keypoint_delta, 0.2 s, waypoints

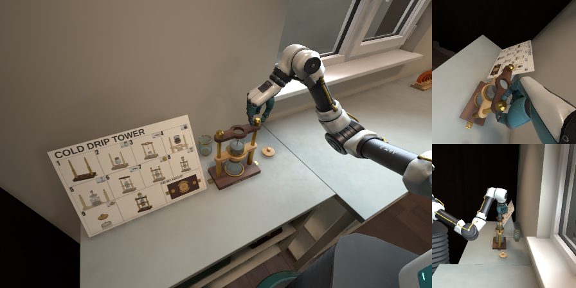R 150 410 549, 0 100 0, -94 0 -35, 16, tips 14 25 124, 17 67 126, 6 45 70, -10 41 63, -21 41 56. Base. Camera 662, 1 69 72, 100 -1 0

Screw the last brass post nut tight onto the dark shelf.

R500500500493500498505500502t487505500i512495500m500500499r500500499l500500500 B500500500
